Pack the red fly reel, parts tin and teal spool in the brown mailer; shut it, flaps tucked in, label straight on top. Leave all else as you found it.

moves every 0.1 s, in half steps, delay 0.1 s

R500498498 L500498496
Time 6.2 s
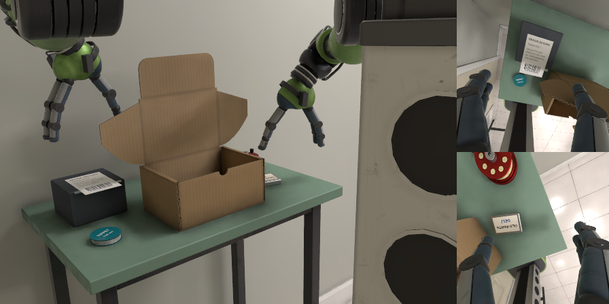C516 R533572513492599511595504532126t500425646i512574647m488574647e553499428 L428545460499600508566495575126t500575645i512426647m488426647e459490366

L479502485504500504500
L448506468511500511500
L424512443517500519500
L416516422522502524500
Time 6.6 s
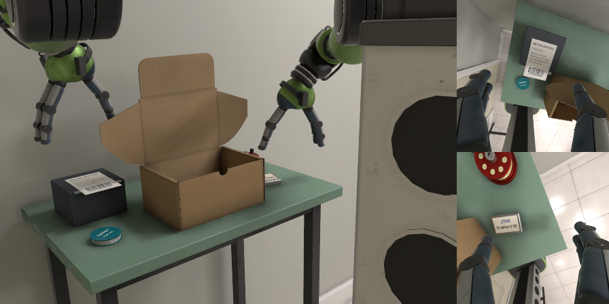C516 R533572513492599511595504532126t500425646i512574647m488574647e553499428 L421546456494599513566494575126t500575645i512426647m488426647e459492362

L432520397524504528500
L457522377526508530500
L478522361524510532500
L488520357524510532500
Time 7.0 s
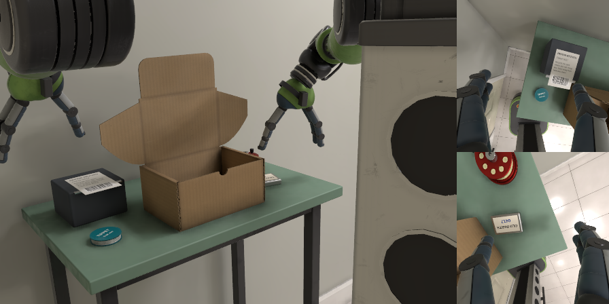C516 R533572513492599511595504532126t500425646i512574647m488574647e553499428 L412550438479594528570495571126t500575645i512426647m488426647e468498344

L494516384520508527500
L497508430
L498504470505502508500
hold
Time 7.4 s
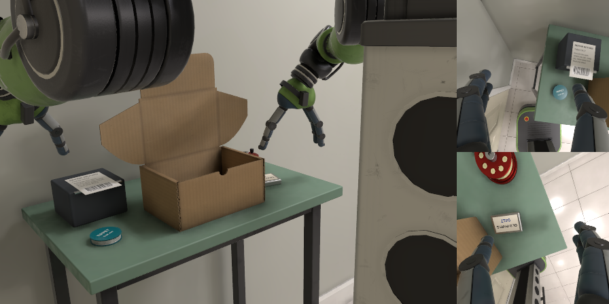C516 R533572513492599511595504532126t500425646i512574647m488574647e553499428 L411551423469588537573497568126t500575645i512426647m488426647e478500331

hold
hold
hold
hold
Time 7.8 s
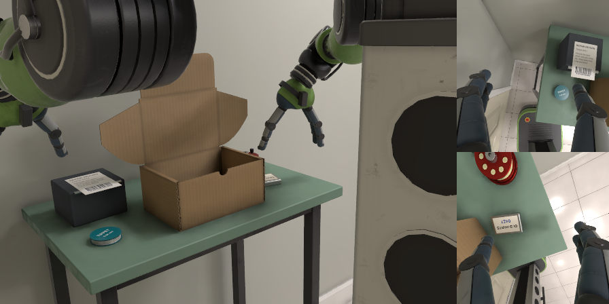C516 R533572513492599511595504532126t500425646i512574647m488574647e553499428 L411552423469588536573497568126t500575645i512426647m488426647e478500331

L502498496
L502498496
L502498496
hold
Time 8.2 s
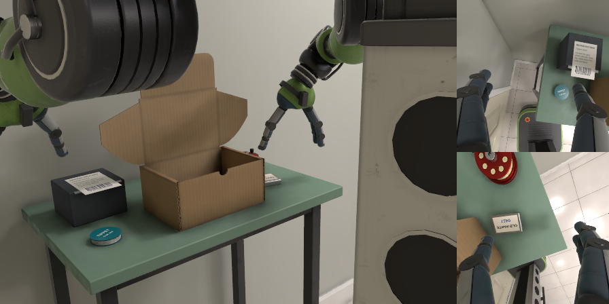C516 R533572513492599511595504532126t500425646i512574647m488574647e553499428 L411552423469588536573497569126t500575645i512426647m488426647e478500331

hold
B500499500
B498493500
B496481500
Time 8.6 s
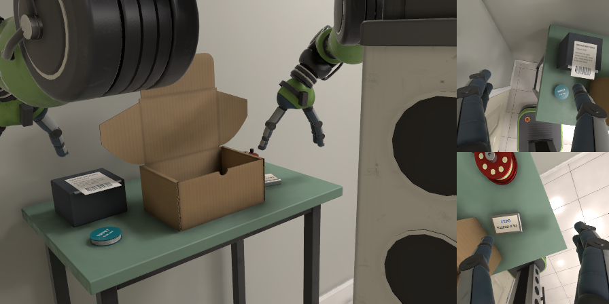C516 R533572513492599511595504532126t500425646i512574647m488574647e554499429 L411552423469588537573497568126t500575645i512426647m488426647e479500332

B493468500
B490457500
B488450500
B487446500
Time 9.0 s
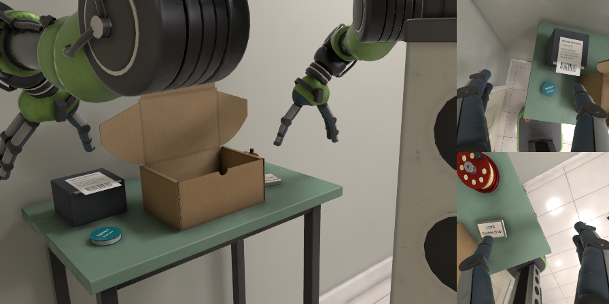C516 R548572524492599511595504532126t500425646i512574647m488574647e568499439 L426551434469588536573497568126t500575645i512426647m488426647e494500342

B488447500
B489453501
B491461501
B494472500
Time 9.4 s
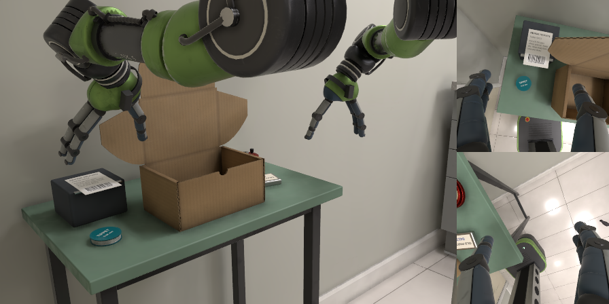C516 R566572537492599510594504533126t500425646i512574647m488574647e586499452 L445551446469588536573498569126t500575645i512426647m488426647e512500354

B497485500
hold
hold
hold
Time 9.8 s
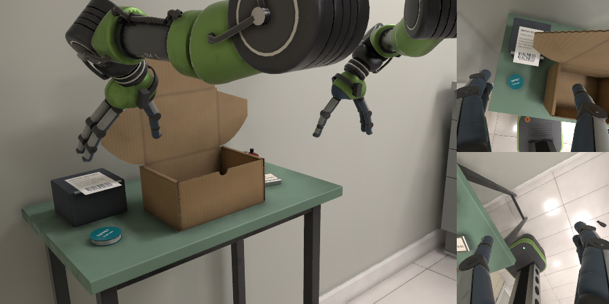C516 R569572539492599511594504533126t500425646i512574647m488574647e589499454 L447552448469588536573497569126t500575645i512426647m488426647e515500357

hold
hold
hold
hold
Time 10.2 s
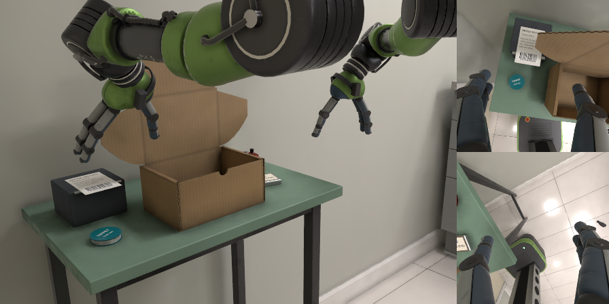C516 R569572539492599511594504533126t500425646i512574647m488574647e589499454 L447551448469588536573497569126t500575645i512426647m488426647e515500357

hold
hold
hold
R500508498e500510500 L500508498e500510500
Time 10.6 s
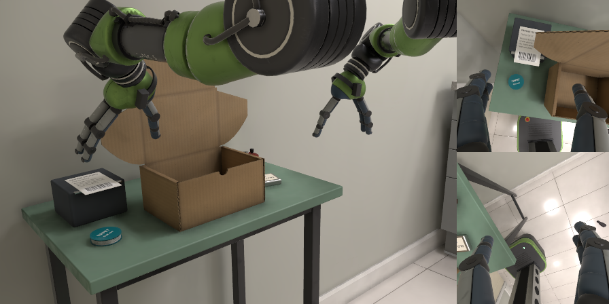C516 R569572539492599511594504533126t500425646i512574647m488574647e589499454 L447552448469588536573497569126t500575645i512426647m488426647e515500357

R502524498e500524500 L502524498e500524500
R502536498e500538500 L502536498e500538500
R502534498e500538500 L502536498e500538500
R500522498e500526500 Le500526500
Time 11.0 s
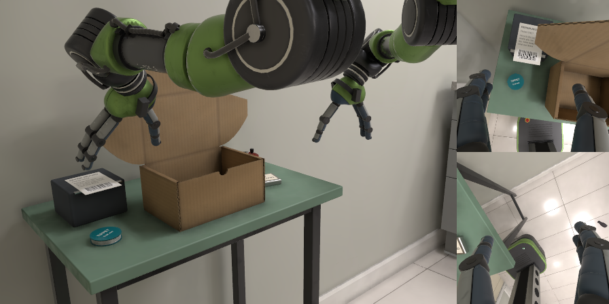C516 R569576539492599511594504533126t500425646i512574647m488574647e589502454 L447556448469588536573497569126t500575645i512426647m488426647e515503357

hold
hold
hold
R485502489504484504500t500503500i500497500m500497500 L489528487505504510500t500497500i500504500m500504500
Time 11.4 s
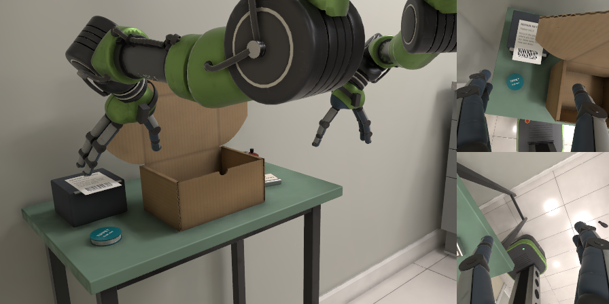C516 R569578539492599511594504533126t500425646i512574647m488574647e589505454 L447558448469588536573497569126t500575645i512426647m488426647e515506357

R467506480507470510500t500512500i500489500m500489500 L478556478509506517500t500488500i500512500m500512500
R454510473509460511500i500488500m500488500 L472580470512510525500t500488500i500512500m500512500
R450510472511456513500t500511499i500489499m500489499 L472586470514510527500t500489500i500510500m500510500
R450508472511454513500t500502500i500499500m500499500 L476588472514510529500t500495501i500504501m500504501
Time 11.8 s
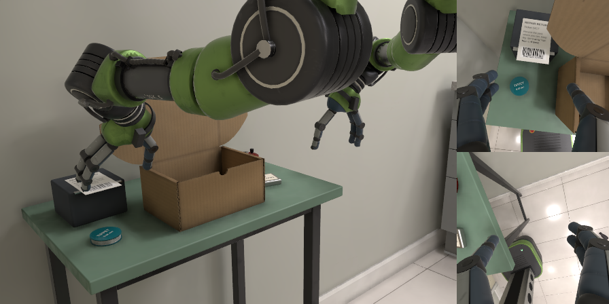C516 R562580535484598513586507551107t500437646i512561647m488561647e588505453 L443569445461581543576502565107t500563646i512439647m488439647e517506355

R450508472511454515500t500511501i500492501m500492501 L480588471514510529500t500498500i500502500m500502500
R450508472511454515500t500503500i500498500m500498500 L484588471512510529500t500493501i500505501m500505501
R450508472511454515500t500513501i500489501m500489501 L486582473510508529500t500484501i500512501m500512501
R450508472511454513500t500498499i500500499m500500499 L491558481508506522500t500499500i500501500m500501500
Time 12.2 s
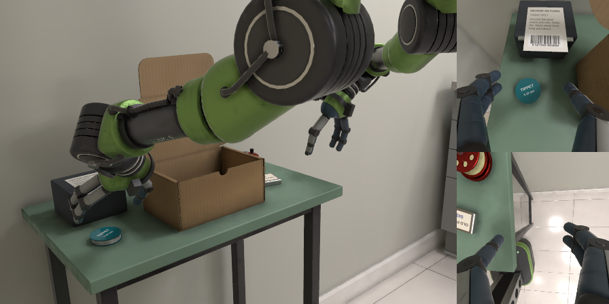C516 R553581531473595514568509573095t500444646i512556647m488556647e588505453 L440583441451570551579510561094t500555647i512444648m488444648e517506355

R450508470511454513500 Lt500505499i500497499m500497499
R450508470511454513500
R450508470511454515500
R452506471511454515500
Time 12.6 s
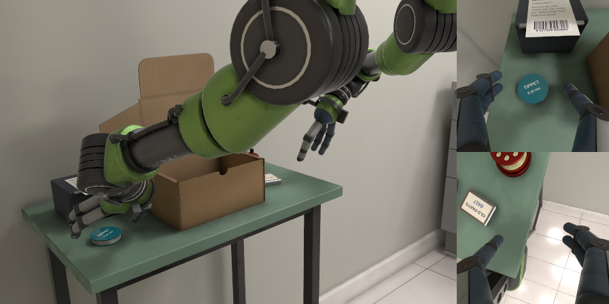C516 R544583526462592511545508589098t500442645i512557647m488557647e586505455 L439587439448567553579513560101t500560646i512442647m488442647e516506355

R452506469511454515500
R450506470511454515500
R450506470511456513500
R450506470511456513500
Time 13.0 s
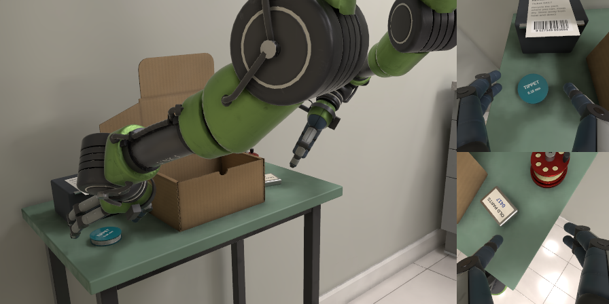C516 R535584521452588505519505598098t500442645i512557647m488557647e584504457 L439587440448567553579513560102t500560646i512441647m488441647e516506355

R452506469511454513500
R450506470511454515500
R450506470511454515500
R450506468511454515500
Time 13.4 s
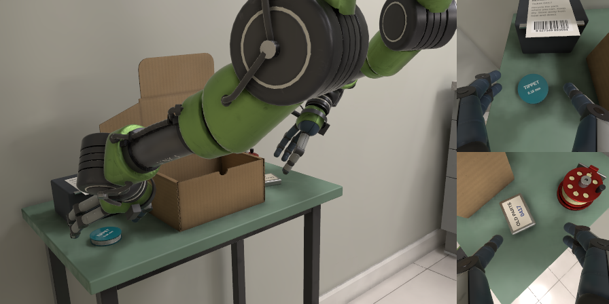C516 R527585515445583497492499600098t500442645i512557647m488557647e582504460 L439587440448567553579513560102t500560646i512441647m488441647e516506355

R450504470511454513500
R450506468513456513500
R452506469511458513500
R466504478509470509500
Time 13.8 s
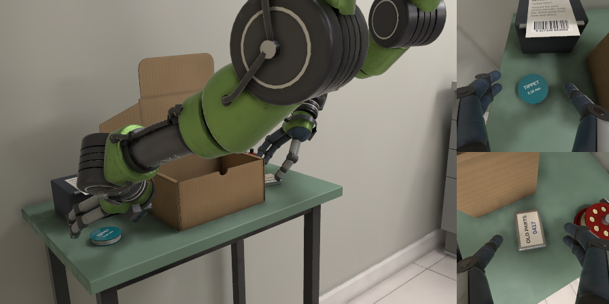C516 R518587510440579487467490594098t500442645i512557647m488557647e578502463 L439587440448567553579513560102t500560646i512441647m488441647e516506355

R483500487504484506500
hold
hold
hold
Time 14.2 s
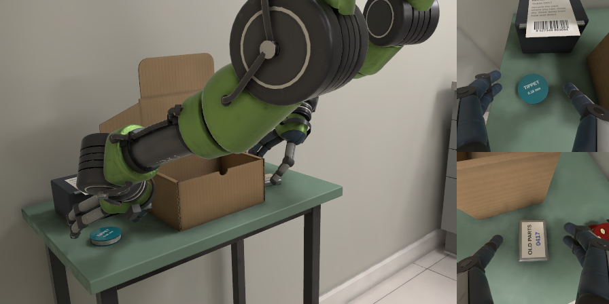C516 R516587509439578484461488591098t500442645i512557647m488557647e576502464 L439587439448567553579513560102t500560646i512441647m488441647e516506355

hold
hold
hold
R502498498 L500500502
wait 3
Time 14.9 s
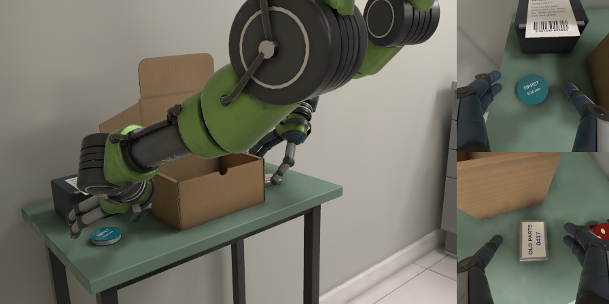C516 R516587508439578484461488591098t500442645i512557647m488557647e576502464 L439587440448567553579513560102t500560646i512441647m488441647e516506356

R500510498t500504500i500495500m500495500 L498510500t500497500i500504500m500504500
R496522498t500512500i500488500m500488500 L496522502t500489500i500511500m500511500
R494530498t500512500i500488500m500488500 L496528504i500511500m500511500
R494528498t500512500i500488500m500488500 L496526504t500489500i500511500m500511500
R498518498t500512500i500488500m500488500 Lt500489500i500512500m500512500
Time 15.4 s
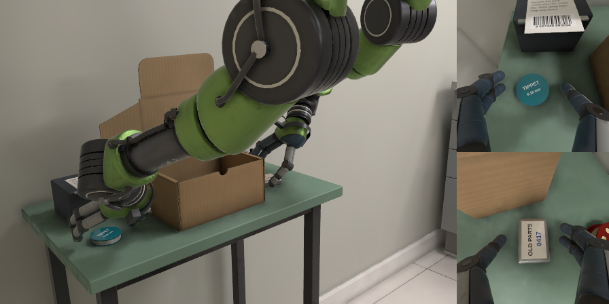C516 R515591508439578484461488591078t500452645i512547646m488547646e575501467 L438591441448567553579513560083t500551646i512451647m488451647e513506358

Rt500512500i500488500m500488500 L500508500t500489500i500512500m500512500
Rt500512500i500488500m500488500 Lt500488500i500512500m500512500
Rt500512500i500489500m500489500 Lt500488500i500512500m500512500
Rt500510500i500495500m500495500 Lt500488500i500505500m500505500
